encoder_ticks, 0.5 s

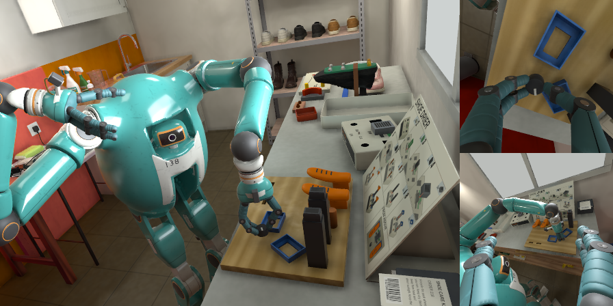R joints 37 67 48 137 -63 85 -53, 295 -225 445, 54 76 -37, 68 -65 -34, 126, tips 0 -75 146, 12 74 147, -12 74 147. L joints 111 21 -102 67 -69 67 110, 516 -50 72, 2 -3 -100, 69 72 0, 20, tips 0 18 144, 12 -19 146, -12 -19 146. Torso joints 469. Base. Camera 1030 -527 644, -69 57 -44, 70 69 -20
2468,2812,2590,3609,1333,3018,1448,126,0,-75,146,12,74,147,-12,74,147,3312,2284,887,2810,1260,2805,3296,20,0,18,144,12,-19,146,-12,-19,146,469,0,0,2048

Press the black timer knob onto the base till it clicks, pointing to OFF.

2468,2811,2590,3609,1333,3018,1448,126,0,-75,146,12,74,147,-12,74,147,3368,2463,881,2980,1271,2818,3402,5,0,-8,131,12,3,137,-12,2,137,469,0,0,2048
